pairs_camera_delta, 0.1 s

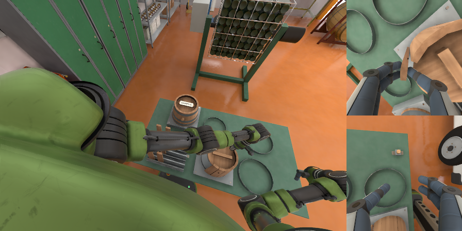R 694 384 630, 11 76 64, -26 64 -72, 59, tips 0 -39 145, 12 37 146, -12 37 146. L 430 214 803, 18 41 90, -86 51 -6, 8, tips 0 13 145, 12 -13 146, -12 -12 147. Base. Camera 1004, 0 -51 -86

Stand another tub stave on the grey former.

R: grip=+1 thumb thumb_x=+0 thumb_y=+0 thumb_z=+0 index index_x=+0 index_y=+0 index_z=+0 middle middle_x=+0 middle_y=+0 middle_z=+0 | L: position x=-8 y=+7 z=+0 rotation rx=+0.4 ry=-0.1 rz=+0.0 grip=-8 thumb thumb_x=+0 thumb_y=-11 thumb_z=-5 index index_x=+0 index_y=+9 index_z=-4 middle middle_x=+0 middle_y=+10 middle_z=-4 | base forward=+0 left=+0 turn_left=+0.0
